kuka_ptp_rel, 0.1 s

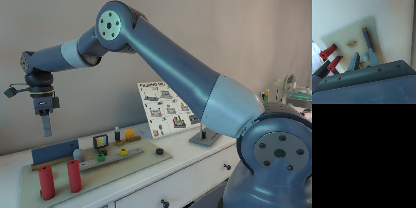R joints -28 60 36 0 84 -58, 619 300 1056, 0 0 -100, 100 -6 0, 30. Torso joints 585. Base. Camera -45 331 1263, 79 -58 -21, -59 -80 -1

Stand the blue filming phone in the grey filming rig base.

PTP_REL {A1 0.25, A2 1.17, A3 -1.42, A4 -0.01, A5 0.20, A6 -0.96}
